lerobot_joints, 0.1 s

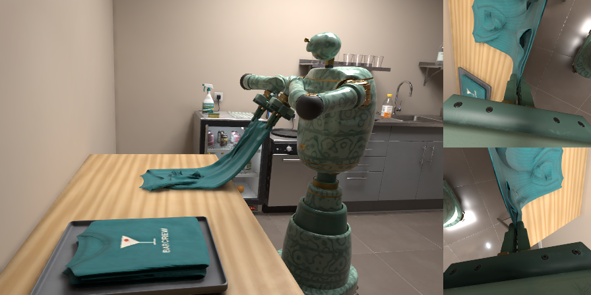R joints 97 31 -87 141 109 -126 62, 375 -96 277, 50 0 -87, 87 -1 50, 4. L joints 87 34 -78 143 113 -138 64, 376 111 278, 51 -1 -86, -86 0 -51, 5. Torso joints 346. Base. Camera 859 1451 523, -20 -95 -24, -98 19 5
{"right_j1.pos": 97.0, "right_j2.pos": 30.8, "right_j3.pos": -87.3, "right_j4.pos": 141.0, "right_j5.pos": 108.6, "right_j6.pos": -126.0, "right_j7.pos": 62.0, "right_grip.pos": 4, "left_j1.pos": 86.8, "left_j2.pos": 33.5, "left_j3.pos": -77.9, "left_j4.pos": 143.2, "left_j5.pos": 112.8, "left_j6.pos": -138.4, "left_j7.pos": 63.9, "left_grip.pos": 4, "t1.pos": 346.0, "forward.pos": 0.0, "left.pos": 0.0, "turn_left.pos": 0.0}

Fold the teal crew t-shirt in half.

{"right_j1.pos": 100.5, "right_j2.pos": 30.8, "right_j3.pos": -85.4, "right_j4.pos": 140.1, "right_j5.pos": 116.0, "right_j6.pos": -124.2, "right_j7.pos": 60.8, "right_grip.pos": 0, "left_j1.pos": 90.8, "left_j2.pos": 33.8, "left_j3.pos": -76.2, "left_j4.pos": 142.3, "left_j5.pos": 120.0, "left_j6.pos": -135.9, "left_j7.pos": 63.2, "left_grip.pos": 0, "t1.pos": 345.9, "forward.pos": 0.0, "left.pos": -0.2, "turn_left.pos": 0.0}
